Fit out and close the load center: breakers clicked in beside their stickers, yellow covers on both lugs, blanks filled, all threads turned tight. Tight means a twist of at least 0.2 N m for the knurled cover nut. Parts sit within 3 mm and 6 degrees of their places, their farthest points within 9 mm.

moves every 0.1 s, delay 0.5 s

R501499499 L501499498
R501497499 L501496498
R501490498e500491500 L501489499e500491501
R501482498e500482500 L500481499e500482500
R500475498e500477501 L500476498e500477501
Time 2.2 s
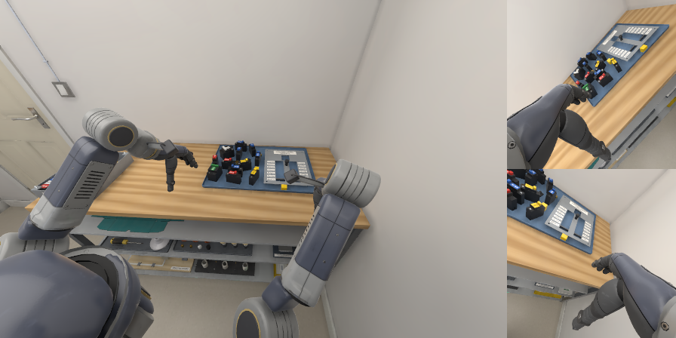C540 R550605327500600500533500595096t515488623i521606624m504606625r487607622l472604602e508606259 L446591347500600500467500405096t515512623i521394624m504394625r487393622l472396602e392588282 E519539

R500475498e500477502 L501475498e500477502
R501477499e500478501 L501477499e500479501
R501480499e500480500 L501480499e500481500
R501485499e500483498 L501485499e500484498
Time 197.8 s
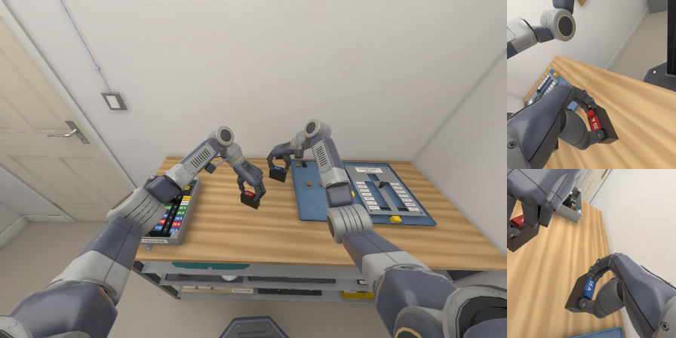C544 R530627381501600500411501545039t515518625i524572626m506572625r490543556l478542551e567604302 L500629347501600500411501546038t515481624i524428626m506428625r490457556l478459551e435591302 E497543

Lt502478495i499511497m499509497 B504550560
R491498497500500499500t502526493 Lt502475494i499512497m499511496 B504556568
R500498497 Lt503471492i498515496m499513495 B505557570
Lt503467491i498517496m500515495r500500499 B504554568
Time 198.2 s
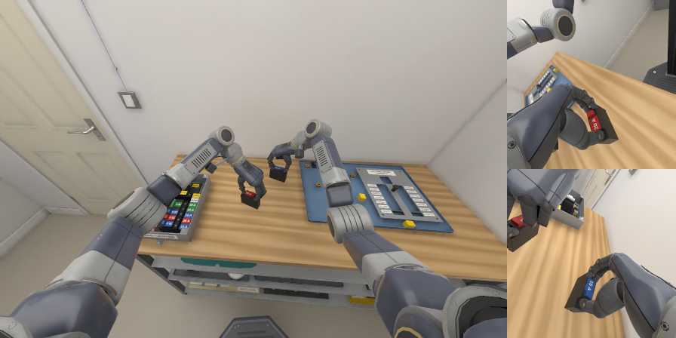C544 R528628382499600500411499545038t515519625i524572625m506572625r490543556l478542551e560604302 L498629347499600500411499546040t515483625i524428626m506428626r490457556l478459551e428590301 E497543

Lt503467490 B504549562
Rt502525494 B503542553
Lt503471492i498515496m499513496 B503533541
Lt502476494i498513497m499511496r500499500 B502521527
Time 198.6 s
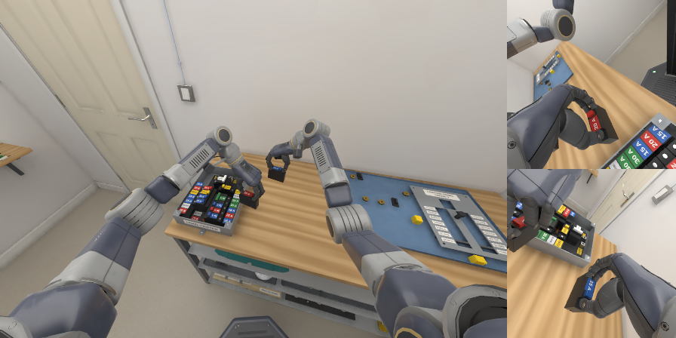C544 R529627381500600500411500545038t515519624i524572625m506572625r490543556l478542551e566604301 L499629346501600499411501545039t515482624i524429625m506428625r490457557l478459551e434591300 E497543

Rt502523494i498489497m499488496 Lt501481496i499511498m499509497 B501509512
Rt502523495i499489498 Lt501485497i499509498m500507498
Rt502522495m499489496 Lt501487498i499507499m500506499
Rt503525494i499488498m500488496 Lt501488499m500505499
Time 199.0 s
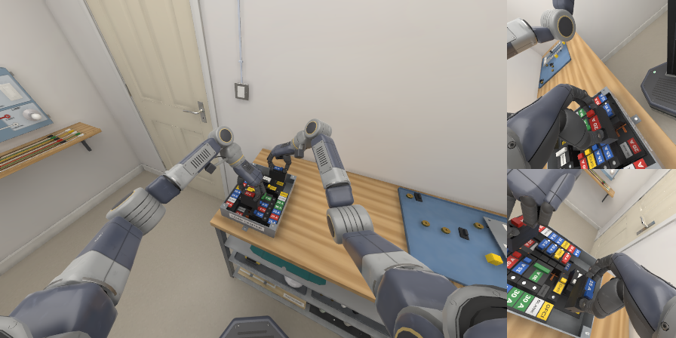C544 R530627381500600500411500545038t515519624i524572625m506572625r490543556l478542551e566604301 L500629346501600500411501546038t515481624i524428626m507428625r490457556l478459551e434591301 E497543

Lt501485497i499508498m500507498
Rt502524494 Lt502478496i499511498m500510497
Rt502523494m500489496
Rt501522495i499489498m499489497 Lt502476494i499512497m499511496
